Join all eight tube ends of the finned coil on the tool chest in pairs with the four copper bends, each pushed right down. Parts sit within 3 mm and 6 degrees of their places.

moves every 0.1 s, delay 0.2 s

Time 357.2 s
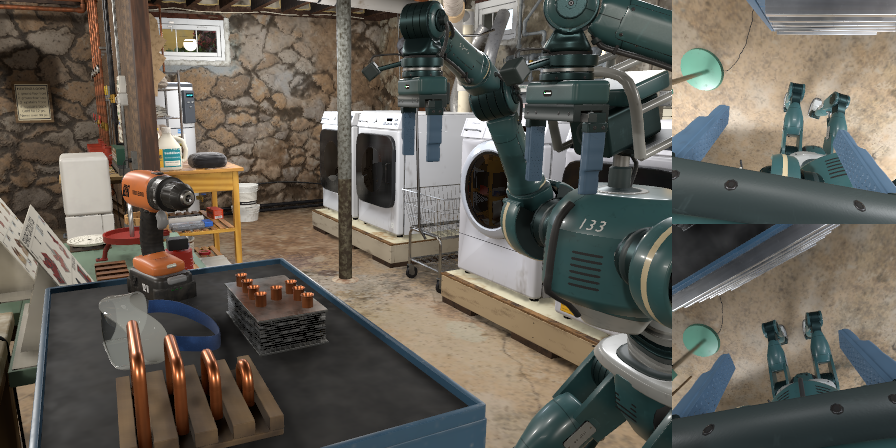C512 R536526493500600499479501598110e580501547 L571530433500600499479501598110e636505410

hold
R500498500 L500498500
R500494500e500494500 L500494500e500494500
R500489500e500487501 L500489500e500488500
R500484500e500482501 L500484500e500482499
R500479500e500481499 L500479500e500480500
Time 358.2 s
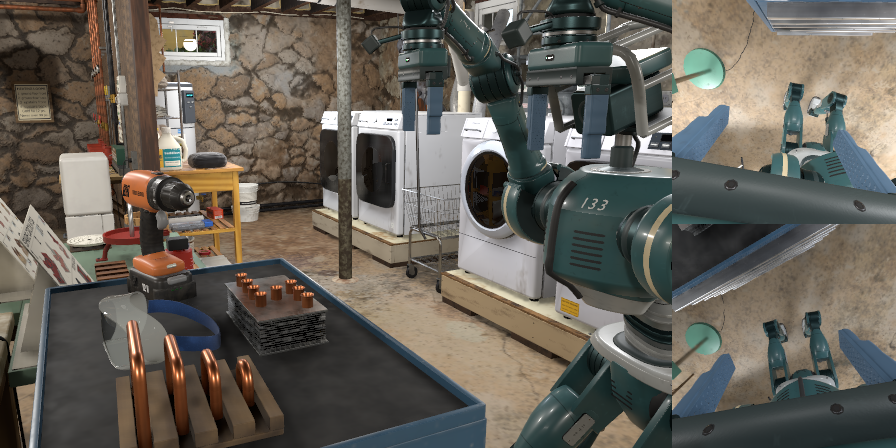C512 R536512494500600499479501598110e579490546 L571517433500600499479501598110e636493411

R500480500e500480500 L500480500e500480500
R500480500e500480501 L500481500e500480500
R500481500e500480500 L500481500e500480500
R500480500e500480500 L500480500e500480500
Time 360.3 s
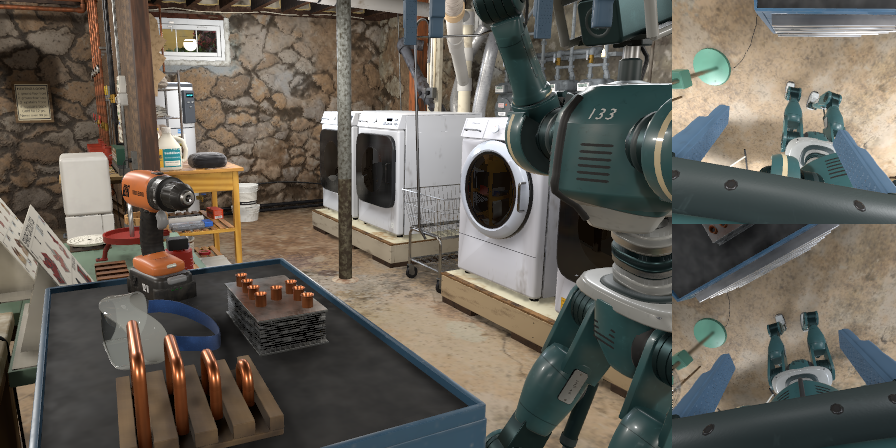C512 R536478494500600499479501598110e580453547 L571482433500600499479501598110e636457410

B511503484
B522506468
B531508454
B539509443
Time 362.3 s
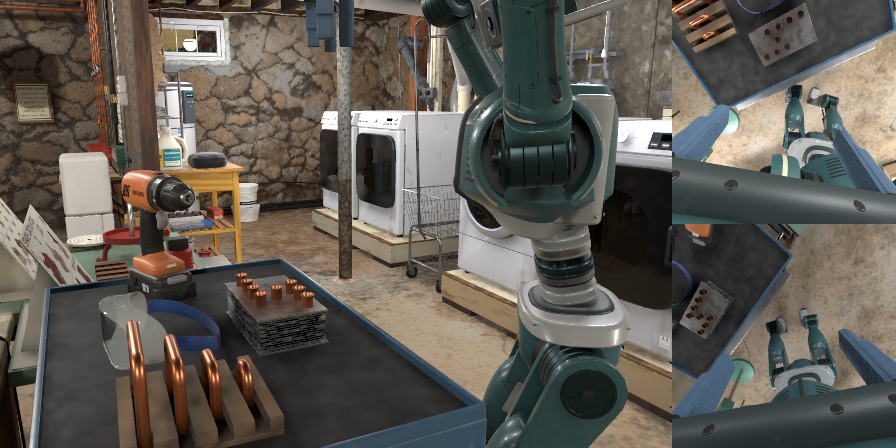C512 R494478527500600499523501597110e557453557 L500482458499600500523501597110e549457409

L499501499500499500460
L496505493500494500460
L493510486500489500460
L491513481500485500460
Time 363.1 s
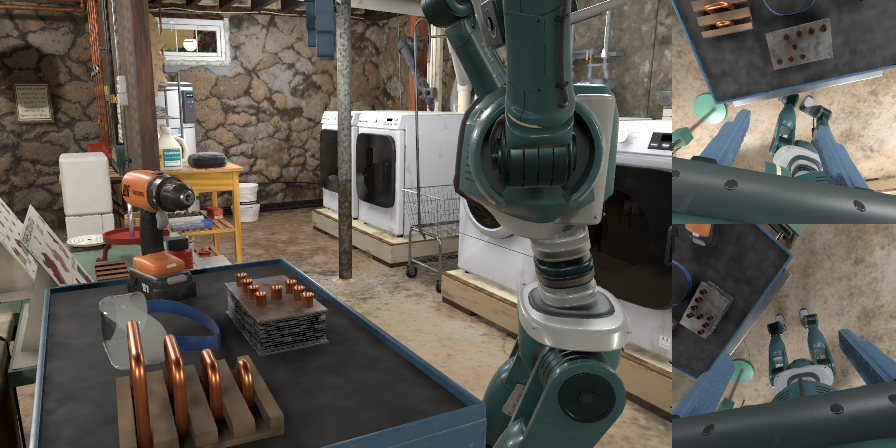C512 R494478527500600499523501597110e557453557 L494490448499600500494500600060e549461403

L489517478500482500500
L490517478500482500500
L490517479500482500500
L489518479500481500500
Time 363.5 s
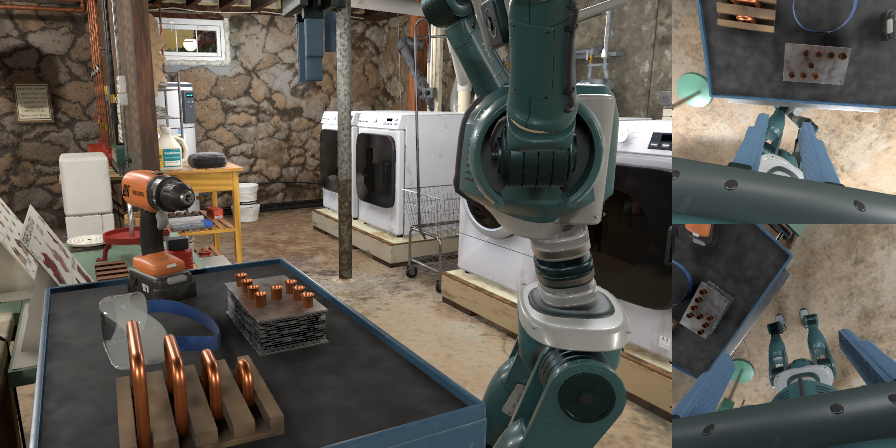C512 R494478527500600499523501597110e557453557 L490498438500600500467500594024e550465399

L489519479500481500500
L490519479499482500500
L490519479499482500500
L490519480500482500500
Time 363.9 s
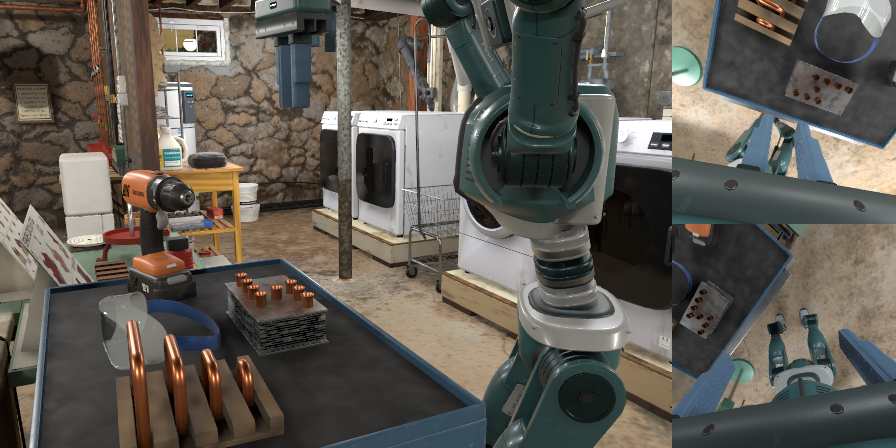C512 R494478527500600499523501597110e557453557 L485506429500600500441500581024e550469395

L490519480500482500500
L490520481500482500500
L491521481500482500500
L491522482500482500500
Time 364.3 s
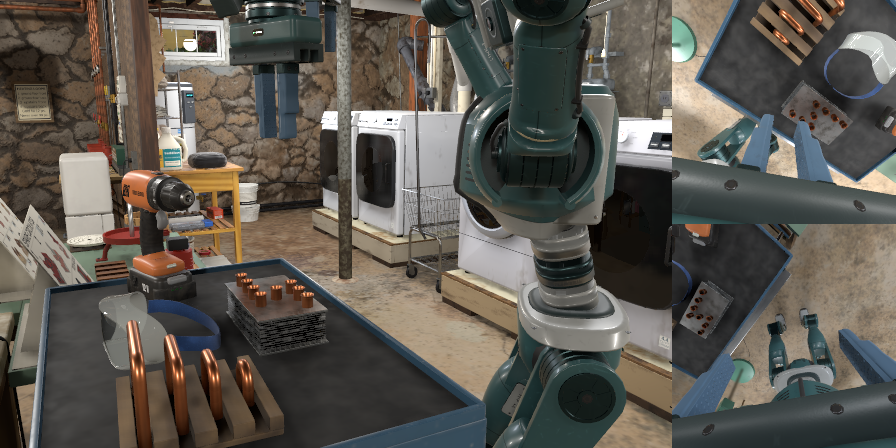C512 R494478527500600499523501597110e557453557 L481515420500600500421500561024e550472392

L491522482500481500500
L491522483500481500500
L492522483499482501500
L492524484499482500500
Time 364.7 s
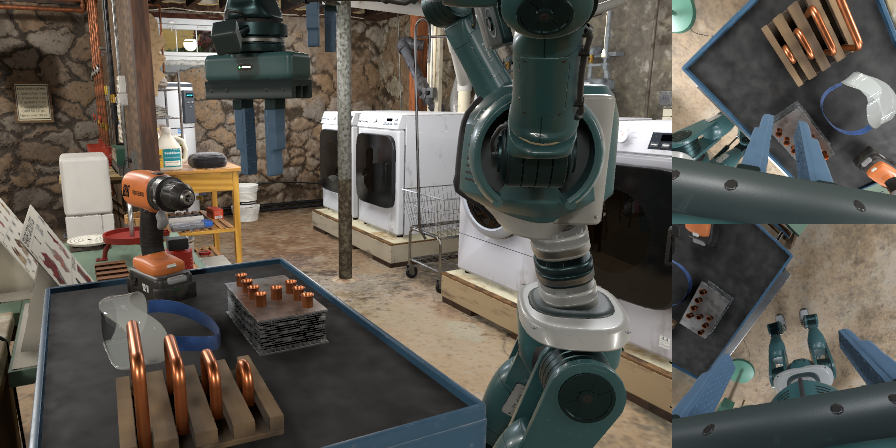C512 R494478527500600499523501597110e557453557 L477525412500600500407500536024e549475390

L492524485500482500500e496503499
L493525486500482500500
L494526487500482500500
L494527489500482500500
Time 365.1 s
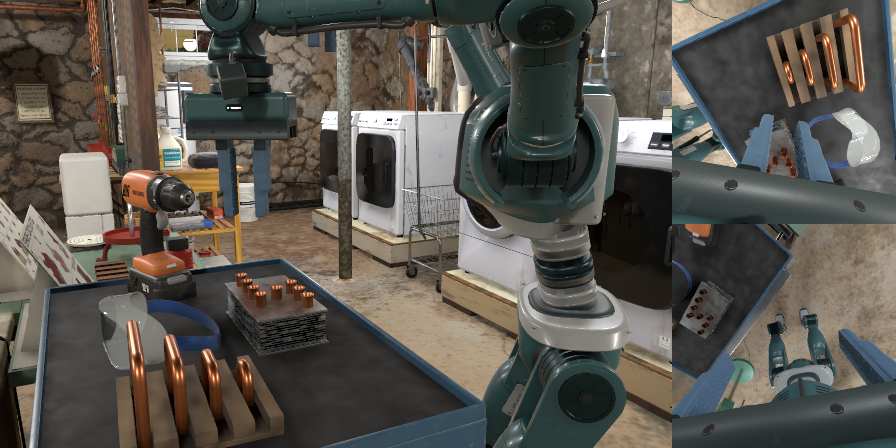C512 R494478527500600499523501597110e557453557 L473536405500600500400500509024e547477389

L495527490500481500500
L496527492500482500500
L497528494500483500500
L498526496499484500500
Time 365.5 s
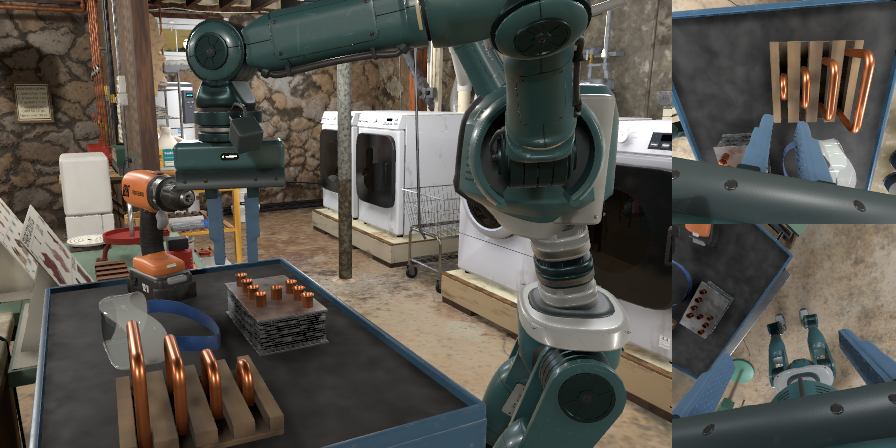C512 R494478527500600499523501597110e557453557 L471548400500600500402501480024e544480388

L499521498499486500500
L500511500500492501500
hold
L500500500
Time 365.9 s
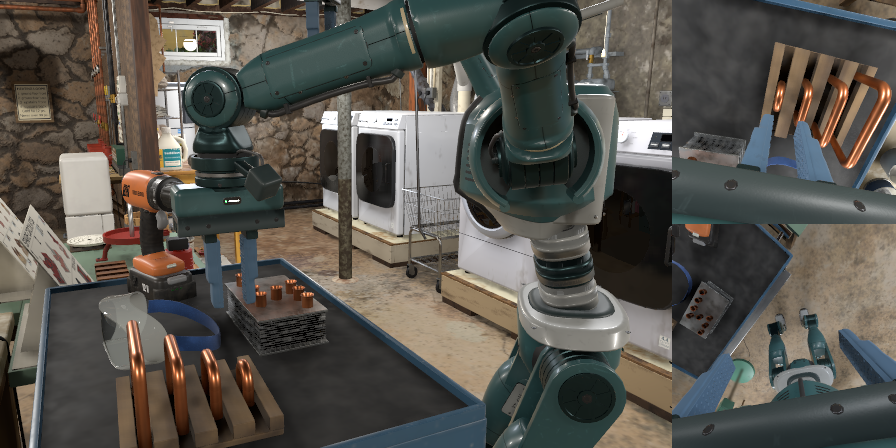C512 R494478527500600499523501597110e557453557 L471557399500600500408500461024e543482388

hold
L500501500
L501507501
L503514501500501500500
L504522502500502499500
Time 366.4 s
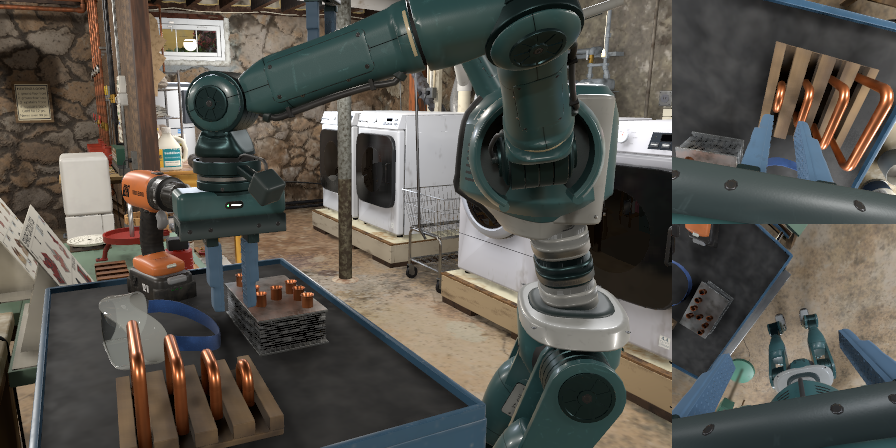C512 R494478527500600499523501597110e557453557 L471558399500600500408500462024e543482387

L503527502
L502529501499501500500
L501529500
L501524500
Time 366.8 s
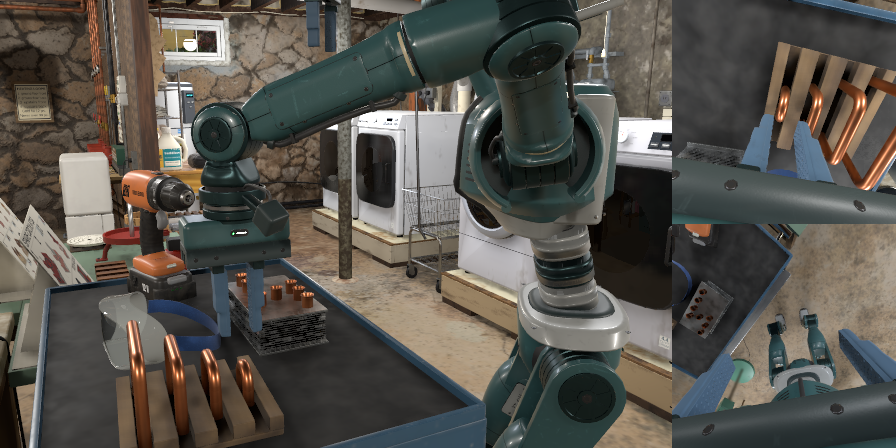C512 R494478527500600499523501597110e557453557 L472568400500600500407500463024e541486386

L500518500
L500509500
hold
L500500500
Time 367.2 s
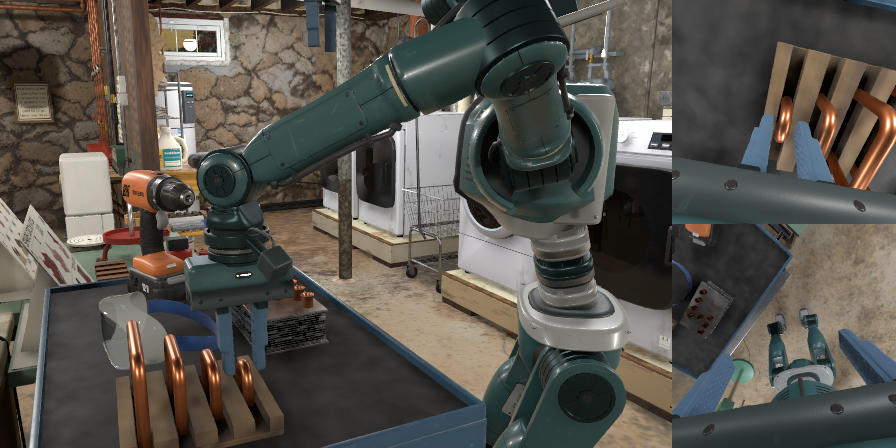C512 R494478527500600499523501597110e557453557 L473578400500600499407500464024e538489385

L500500500500500500476
hold
hold
hold
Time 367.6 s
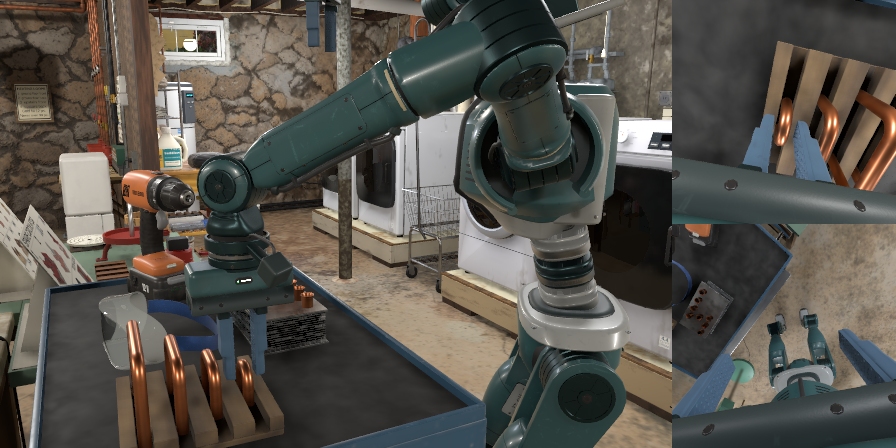C512 R494478527500600499523501597110e557453557 L472578400500600499407500464013e538489385

hold
hold
L500490500
L500480501500499500500
L500473503500493500500
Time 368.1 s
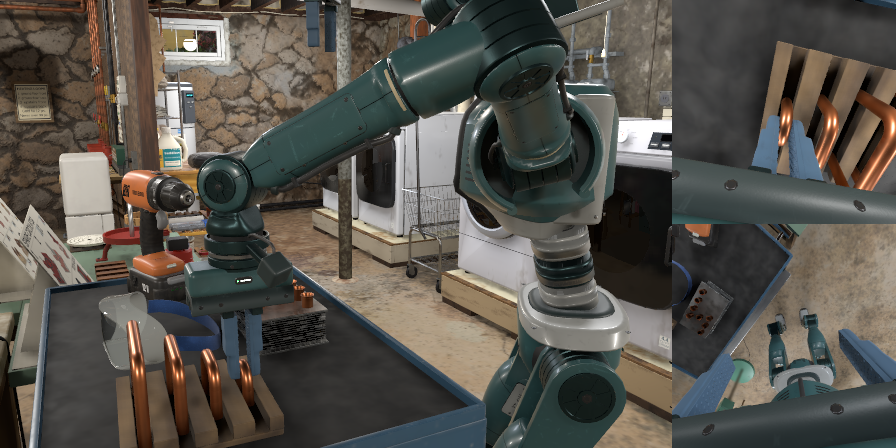C512 R494478527500600499523501597110e557453557 L472576400500600499407500464012e539489385

L500469507500486500500e505481509
L500469514500483500500e503478512
L500473521500483500500e500479513
L500479527500483500500
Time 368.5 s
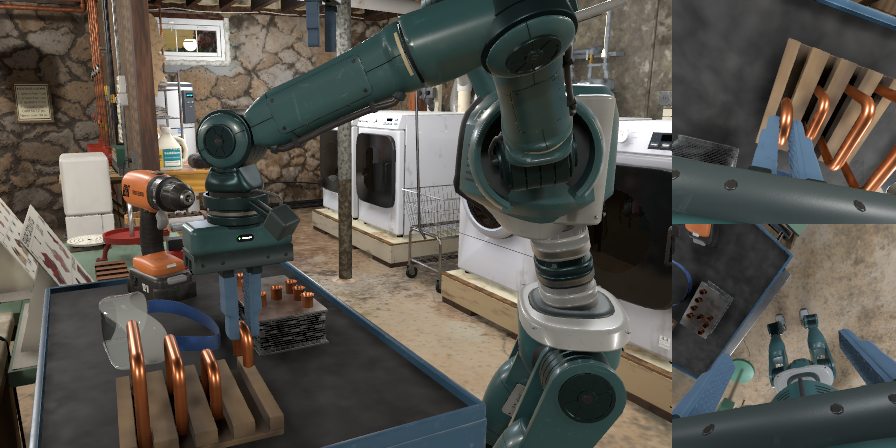C512 R494478527500600499523501597110e556453557 L472563403500600499415499448012e541481389

L500485531500482499500
L499490533501482500500
L499494534501483500500
L500497535500483500500e490492513
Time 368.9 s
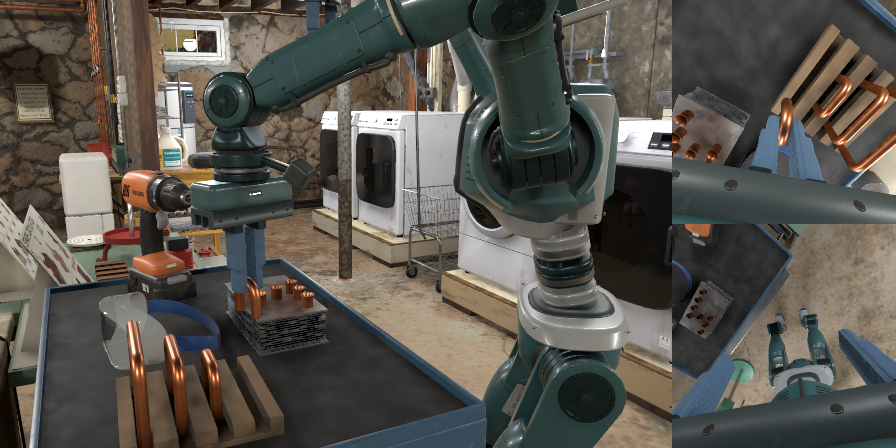C512 R494478527500600499523501597110e557453557 L472556417500600499432500427012e539473396

L500498535500482500500e489499508
L500499534500482500500e488503505
L499501534500483500500e487504506
L499501535500483500500e485505507
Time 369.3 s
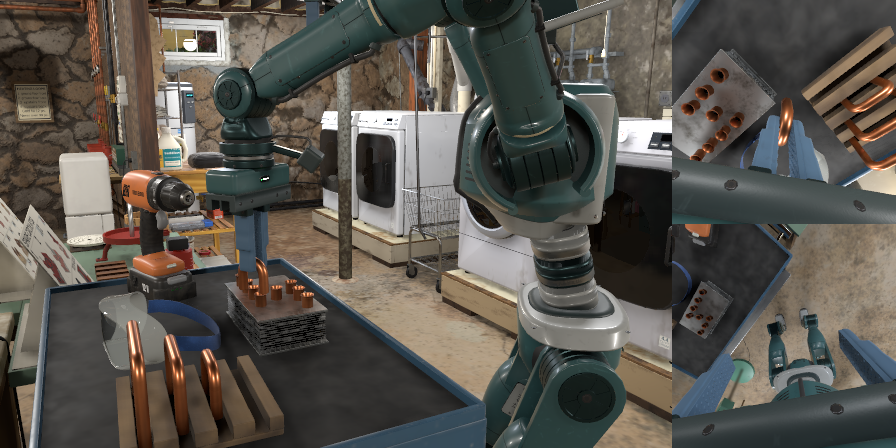C512 R494478527500600499523501597110e557453557 L472555432500600499454499411012e534471401

L500501535500482500500e485505508
L500503534500482500500e484505509
L500506532500484500500e483506509
L500509522501488500500e486509504
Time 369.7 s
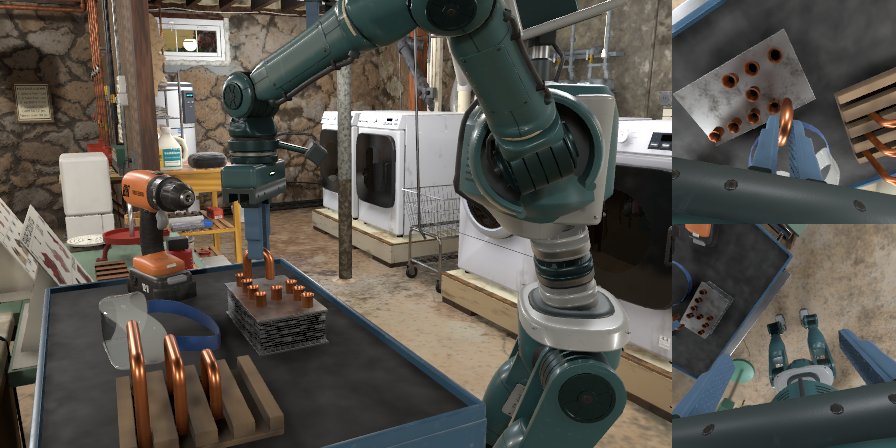C512 R494478527500600499523501597110e556454557 L472556448500600499479499402012e527473405

L500510511501493500500e491511498
L500506503e495507497
L500502500e499502499
hold
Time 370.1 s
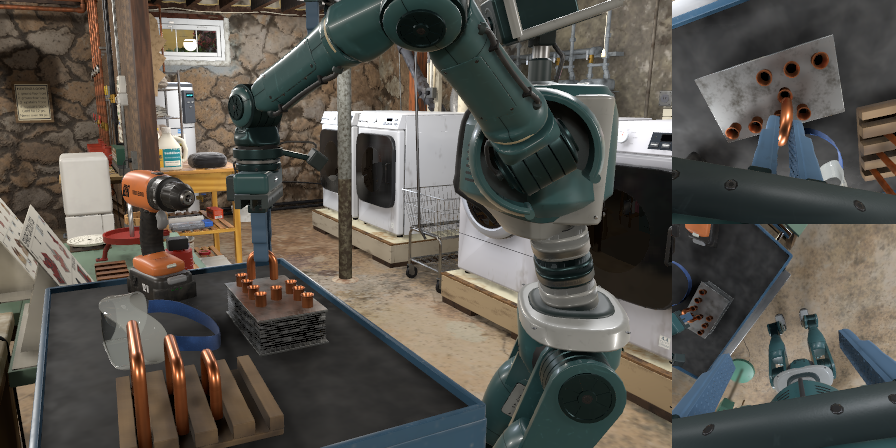C512 R494478527500600499523501597110e557453557 L472559454501600500491500400012e522476405

hold
L500501501499500501500
L501504502
L501507502
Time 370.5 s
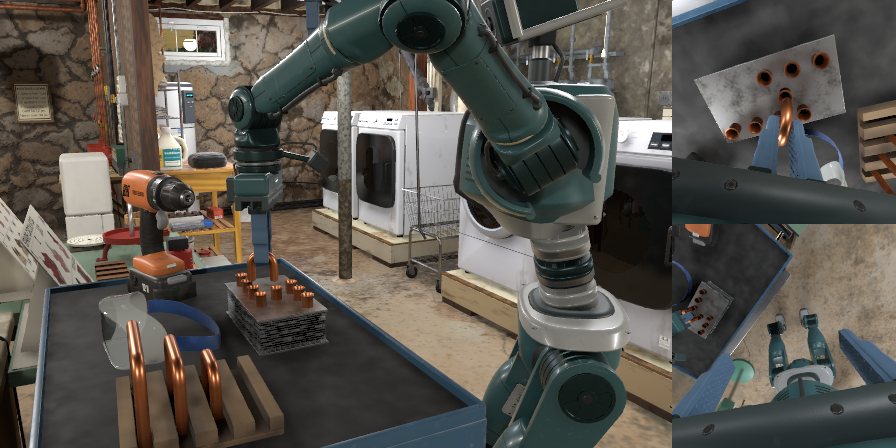C512 R494478527500600499523501597110e556453557 L472560454500600499491499400012e522476406

L500508500
L500510500
L501511500
L500512500
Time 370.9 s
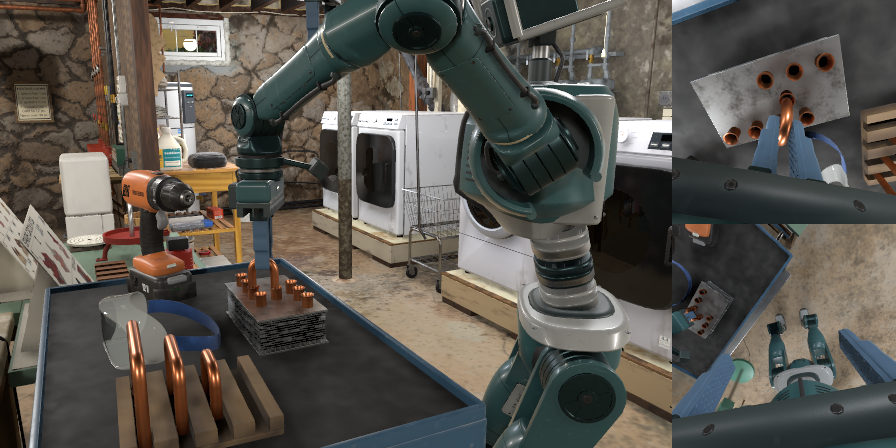C512 R494478527500600499523501597110e556453557 L472563454500600499491499400012e521477407

L499512500
L499507500
hold
hold
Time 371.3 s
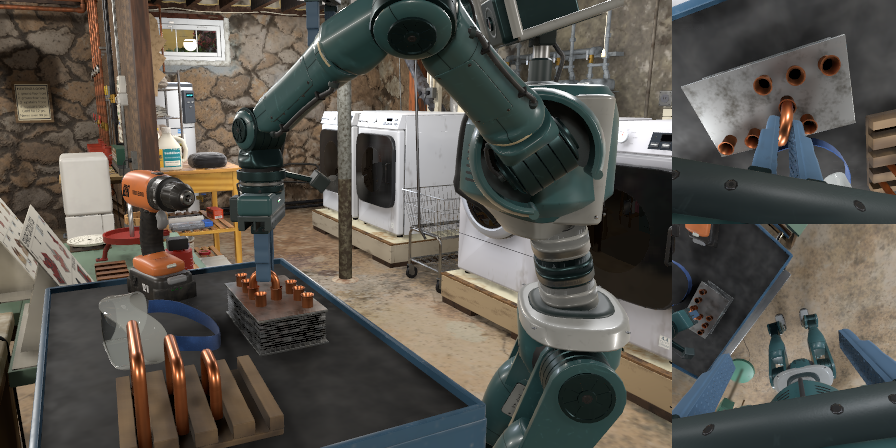C512 R494478527500600499523501597110e556453557 L473567455499600499491499400012e520478407

L499502500
L499501500500500500512
hold
hold
hold
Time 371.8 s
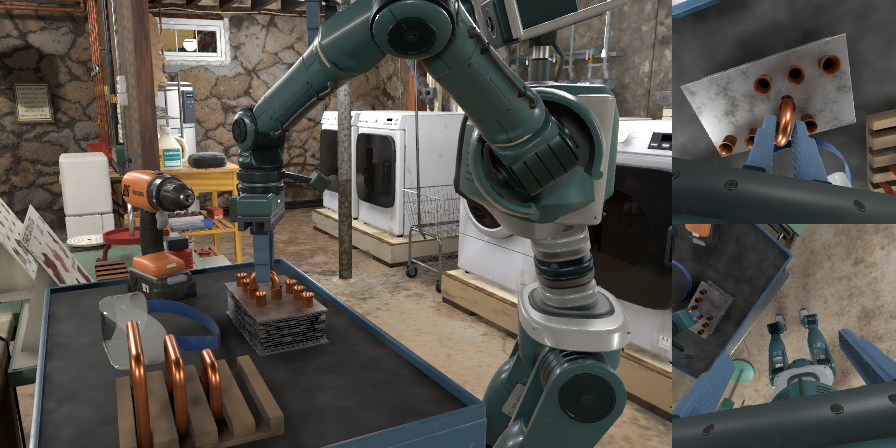C512 R494478527500600499523501597110e557453557 L472567455500600499490499400024e520478407

hold
L500499500
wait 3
L500492500
L500485498500501500500
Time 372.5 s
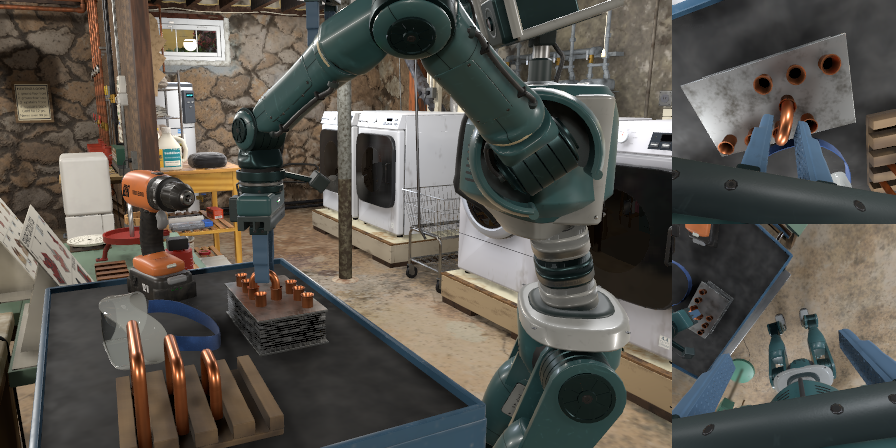C512 R494478527500600499523501597110e556453557 L472567455500600499490499400024e520478407

L499484490500507500500
L498488481501512500500
L496491474501515500500
L495495469500517500500
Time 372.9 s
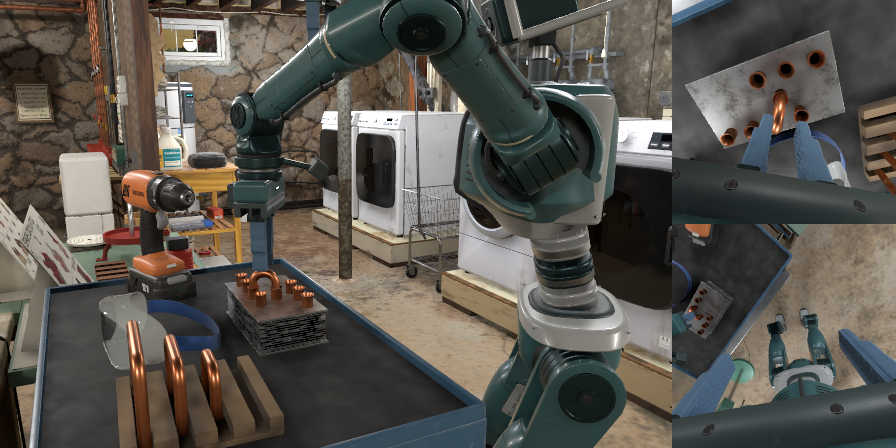C512 R494478527500600499523501597110e556453557 L472560450499600499481499402024e524478403

L495497469499517500500
L496498468500517500500e510517480
L496499468500517499500e510518481
L495500468500517500500
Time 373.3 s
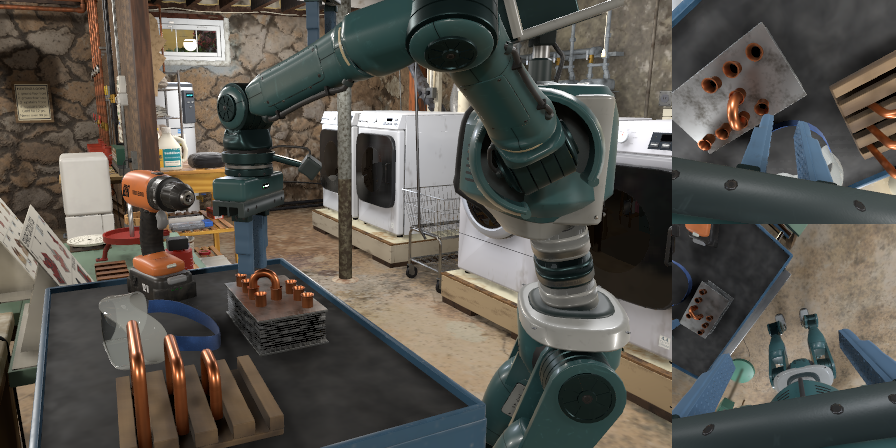C512 R494478527500600499523501597110e557453557 L470559436499600500457499410024e529484394

L495501469500517500500
L495500469500517500500
L495501468500517500500
L496501468500517500500
